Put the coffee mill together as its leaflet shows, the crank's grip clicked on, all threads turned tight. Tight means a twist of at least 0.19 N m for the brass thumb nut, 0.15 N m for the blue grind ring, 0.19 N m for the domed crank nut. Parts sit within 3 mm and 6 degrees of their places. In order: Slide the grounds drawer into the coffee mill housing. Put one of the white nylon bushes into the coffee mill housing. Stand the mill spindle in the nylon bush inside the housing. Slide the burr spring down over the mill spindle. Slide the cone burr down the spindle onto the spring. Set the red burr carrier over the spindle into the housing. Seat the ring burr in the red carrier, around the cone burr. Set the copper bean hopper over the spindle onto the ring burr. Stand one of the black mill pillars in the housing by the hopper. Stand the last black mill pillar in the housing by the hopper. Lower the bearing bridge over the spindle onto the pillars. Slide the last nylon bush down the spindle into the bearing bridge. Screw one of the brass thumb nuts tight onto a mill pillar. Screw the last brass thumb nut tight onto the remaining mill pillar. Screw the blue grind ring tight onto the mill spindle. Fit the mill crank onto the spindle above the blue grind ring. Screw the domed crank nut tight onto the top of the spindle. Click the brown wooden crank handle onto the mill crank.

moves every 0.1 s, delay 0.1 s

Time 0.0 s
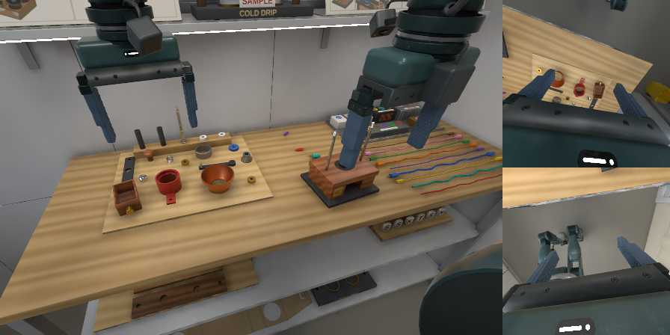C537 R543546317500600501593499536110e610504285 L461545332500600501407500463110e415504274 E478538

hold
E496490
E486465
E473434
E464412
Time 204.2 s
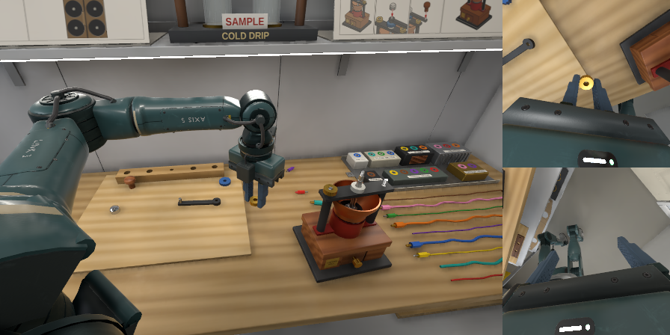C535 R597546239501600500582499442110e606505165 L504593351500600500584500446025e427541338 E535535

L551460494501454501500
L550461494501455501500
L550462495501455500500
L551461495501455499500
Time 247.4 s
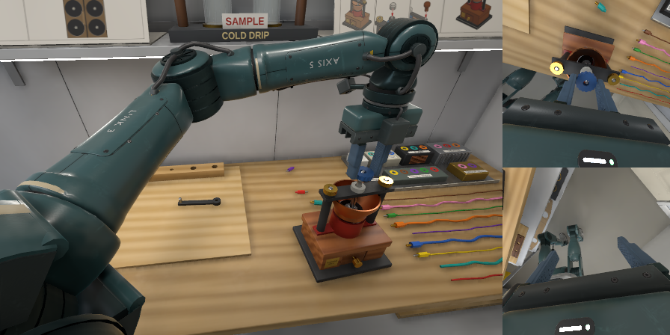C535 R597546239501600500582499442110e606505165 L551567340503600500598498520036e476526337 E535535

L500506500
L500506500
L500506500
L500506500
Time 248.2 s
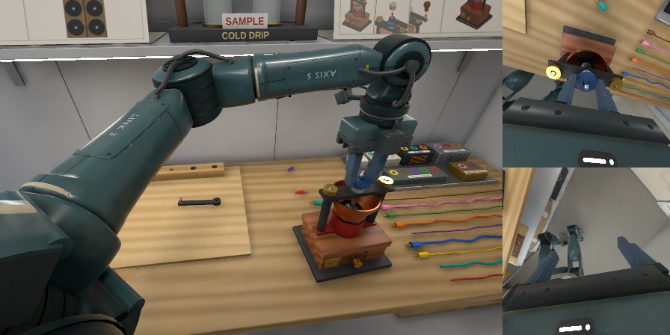C535 R597546239501600500582499442110e606505165 L551572340503600500598498520036e476529338 E535535

hold
hold
L500504499499524500500
L500506499499547500500
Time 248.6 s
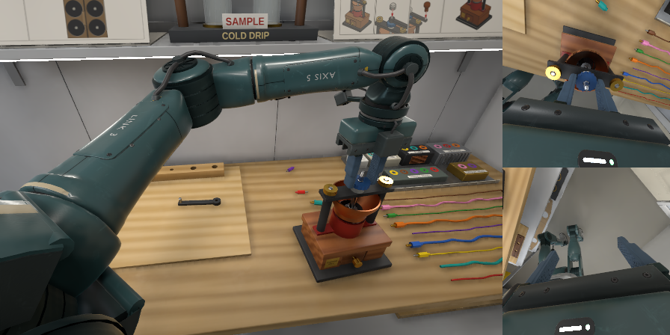C535 R597546239501600500582499442110e606505165 L551572340503600500598497517036e476529338 E535535

L500506499499557500500
L500506499499558499500
L500506499499559499500
L501506499499559500500
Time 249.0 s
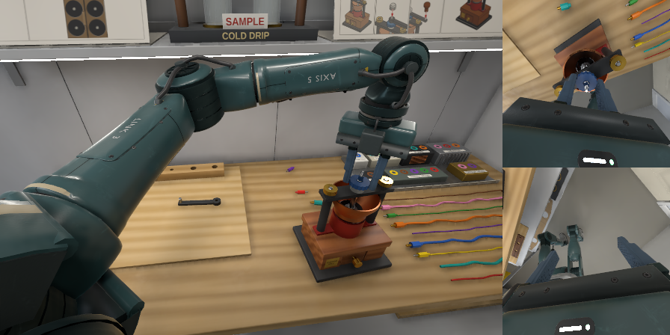C535 R597546239501600500582499442110e607505165 L551572340502600498579498439036e476531338 E535535

L501506499499558500500
L500506499498559500500
L500506499498559499500
L500506499498559500500
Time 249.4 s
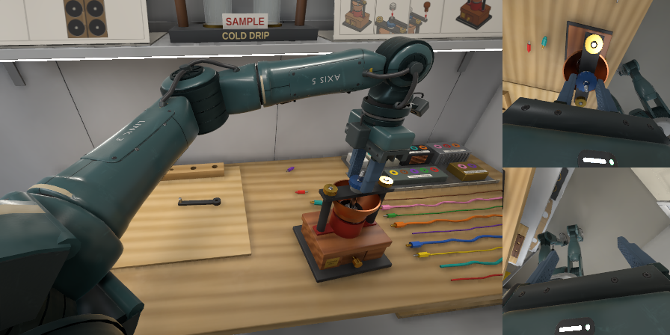C535 R597546239501600500582499442110e607505165 L551572340499600498506499400036e478532338 E535535

L500506499498558500500
L500506499498559501500
L499506499498559501500
L499506499498559501500
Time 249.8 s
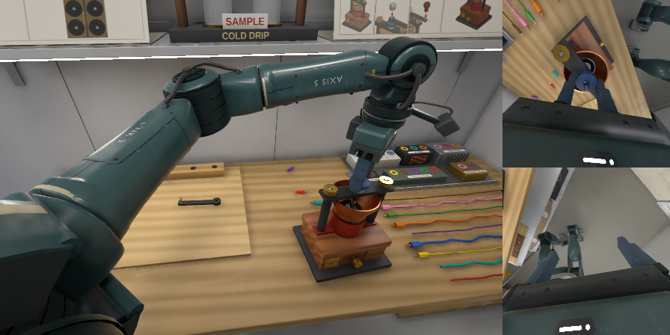C535 R597546239501600500582499442110e607505165 L551573340498600500429499430036e479533338 E535535

L499506499498559501500
L499506499498558501500
L499506500499559501500
L499506500499558501500
